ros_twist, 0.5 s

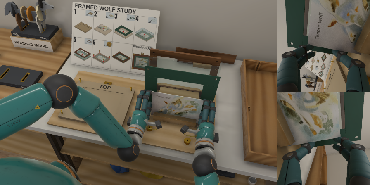R 579 -352 910, 100 8 -3, 4 -14 99, 48, tips 0 -32 146, 12 33 147, -12 32 146. L 574 -138 910, 100 -4 0, -1 -15 -99, 47, tips 0 32 145, 12 -33 146, -12 -31 146. Base. Camera -58 -289 1636, 66 20 -73, 27 -96 -2

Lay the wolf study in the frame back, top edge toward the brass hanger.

right_twist: {linear: {x: -0.005, y: 0.020, z: 0.066}, angular: {x: 0.00, y: 0.09, z: 0.01}}
right_gripper: {position: 0.049}
right_thumb: {thumb_x: 0.000, thumb_y: 0.000, thumb_z: 0.000}
right_index: {index_x: 0.000, index_y: -0.002, index_z: -0.002}
right_middle: {middle_x: 0.000, middle_y: 0.000, middle_z: 0.000}
left_twist: {linear: {x: -0.006, y: 0.020, z: 0.064}, angular: {x: 0.00, y: 0.09, z: 0.01}}
left_gripper: {position: 0.050}
left_thumb: {thumb_x: 0.000, thumb_y: 0.002, thumb_z: 0.001}
left_index: {index_x: 0.000, index_y: 0.000, index_z: 0.000}
left_middle: {middle_x: 0.000, middle_y: 0.000, middle_z: 0.000}
cmd_vel: {linear: {x: 0.000, y: 0.000}, angular: {z: 0.000}}
